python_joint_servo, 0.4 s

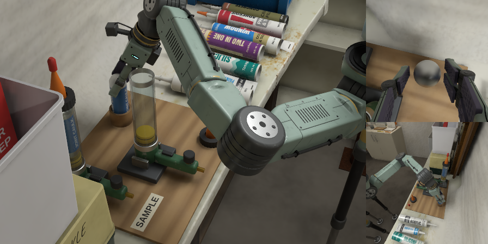R joints -38 102 72 109 -83 -88 123, 759 -169 133, 46 -12 -88, -26 -97 0, 58. Torso joints 618. Base. Camera 700 813 877, -7 -74 -67, -100 9 0
arm.servo_j([-0.663, 1.778, 1.259, 1.901, -1.455, -1.530, 2.140])
arm.gripper.move(0.058)
torso.move(0.618)
base.move(0.000, 0.000, 0.000)

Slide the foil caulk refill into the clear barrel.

arm.servo_j([-0.664, 1.775, 1.261, 1.903, -1.453, -1.528, 2.139])
arm.gripper.move(0.039)
